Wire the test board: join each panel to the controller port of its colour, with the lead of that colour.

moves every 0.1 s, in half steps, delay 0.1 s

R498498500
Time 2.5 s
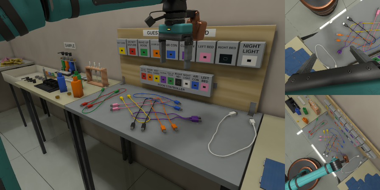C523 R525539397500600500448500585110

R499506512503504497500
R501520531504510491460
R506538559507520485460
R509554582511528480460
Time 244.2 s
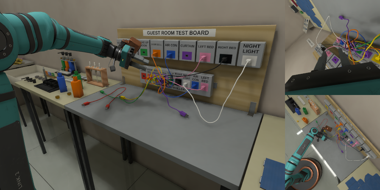C523 R504553455589542485474576560038

R531510425536536512500
R529508424537534510500
R529506424537534508500
R530508427537534508500
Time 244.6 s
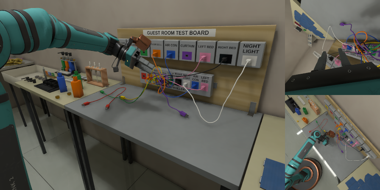C523 R510555441582553477484558580038

R532512429538536506500
R533520434538536504500
R536528438536534502500
R540538449537534500500
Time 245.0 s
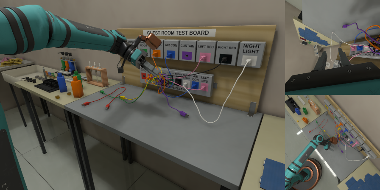C523 R515557432576560474498542591038

R540544460537534500500
R541554472537536498500
R538560484538536496500
R538564494536536494500
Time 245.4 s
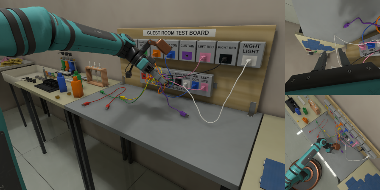C523 R521565426571565473516522596038

R536568502534532493500
R540582513528526494500
R546594522519518496500
R548602531511510496500
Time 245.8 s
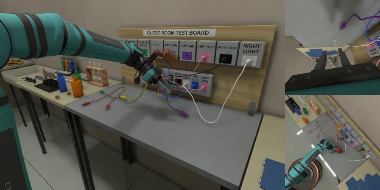C523 R529579427568568473535502594038

R546600535
R532580530
R522554521500500500500
R512530511
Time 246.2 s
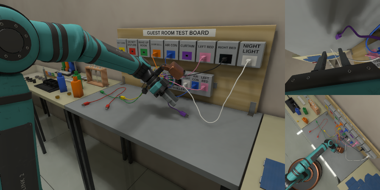C523 R535594433568568473537500593038

hold
R502504500
hold
hold
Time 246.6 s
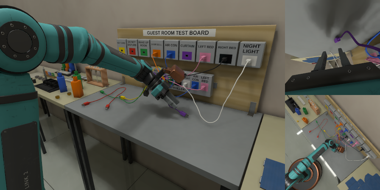C523 R536596433568568473537500593038

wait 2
R510504500495502505500
R524512503490502510500
R539522507484504515500
R547528508482504518500
R543530509482504517500
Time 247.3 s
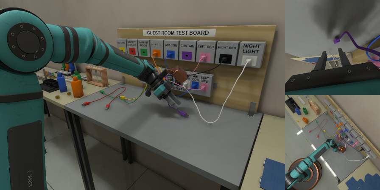C523 R539598434565570469538506592038

R533528509487504512500
R521522507492502507500
R512514503
hold
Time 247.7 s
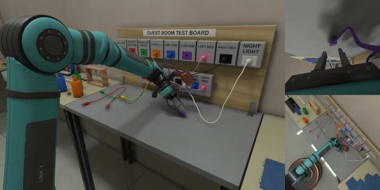C523 R545603436558572462539517591038

R502502500
R500500500
hold
hold
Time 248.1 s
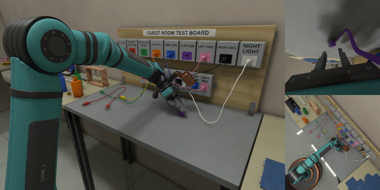C523 R546604436558572462538517591038

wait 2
R498502498503506495500
R496506499507510487500
R494514501513516478500
R491518502514518474500
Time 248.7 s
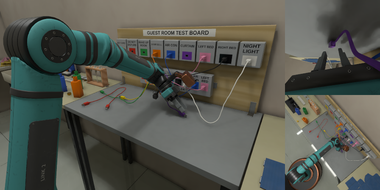C523 R546605437560570461542514590038

R491520502512518474500
R494522501509514477500
R496518499504508482500
R498512498
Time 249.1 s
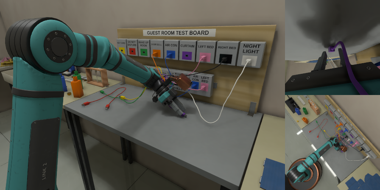C523 R545608437565565460551503586038

R498506498499502494500
hold
hold
hold
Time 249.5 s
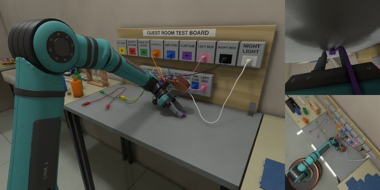C523 R544610437567562459552500585038

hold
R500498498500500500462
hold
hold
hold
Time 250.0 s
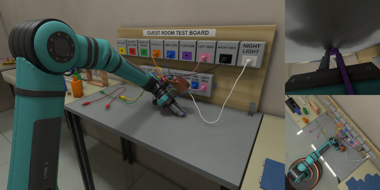C523 R544610437567561459552500585014

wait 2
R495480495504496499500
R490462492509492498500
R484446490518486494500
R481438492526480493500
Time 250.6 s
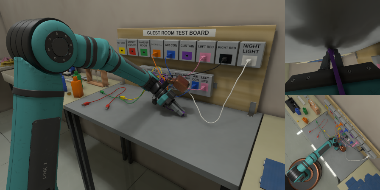C523 R544609437568562461551498586014

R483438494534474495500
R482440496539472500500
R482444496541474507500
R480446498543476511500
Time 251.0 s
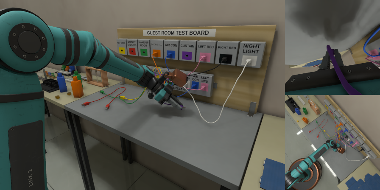C523 R541599436573565480540483590014

R480446500542476515500
R480446500541478519500
R478444499540478521500
R478440499540480523500
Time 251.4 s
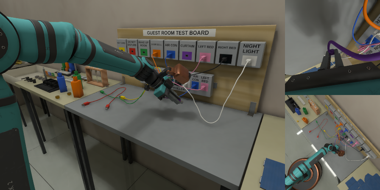C523 R538590436568573508529463588014

R476436499540480523500
R476432499540480521500
R475424501541480517500
R477420503542480513500
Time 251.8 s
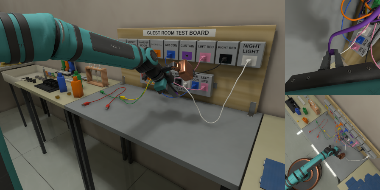C523 R534582436557577529526450582014

R480414508543478508500
R483414513543478501500
R489418520544478495500
R496424526543480489500
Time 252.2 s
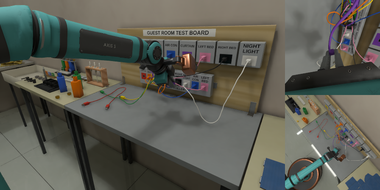C523 R531569438548570553520433571014

R504438529542482487500
R511450533538484488500
R515460534536486487500
R517466534533486489500
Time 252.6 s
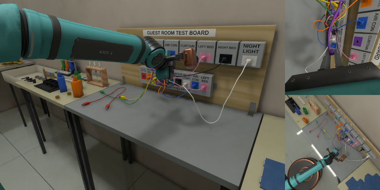C523 R531558442544553572509417556014

R517470534533486489500
R519474535535484491500
R522474540537482492500
R523474544541478493500
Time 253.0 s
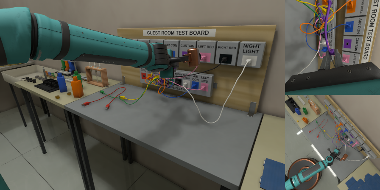C523 R534554448541537584500409540014

R525472544542476495500
R529474545543474499500
R529476545542474505500
R532478550537474510500
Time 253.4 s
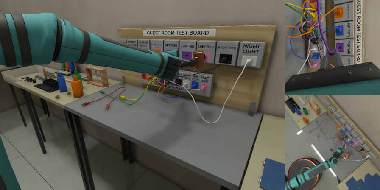C523 R538551456530517594494402519014

R538482558530476511500
R543486563521482509500
R547490564
R543492557505496503500
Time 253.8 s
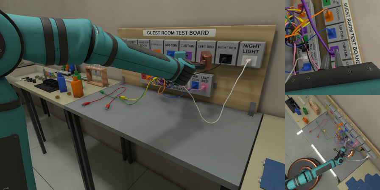C523 R544548465516501599498400501014

R532496542
R521496525
R510496512
hold
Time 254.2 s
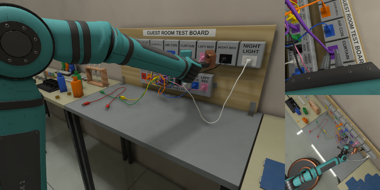C523 R551548473515499599499400499014

R500498500
hold
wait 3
R503496505
R510496510
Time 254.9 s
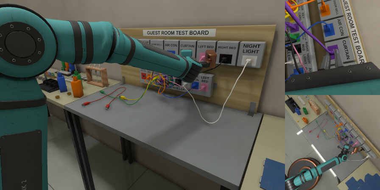C523 R551548474515499599499400499014

R515496518
R516498520
R515498518
R513496515500502500500
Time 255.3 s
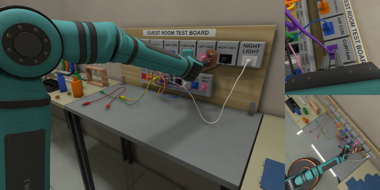C523 R553548476515499599499400499014

R510496510
hold
R505498503
hold
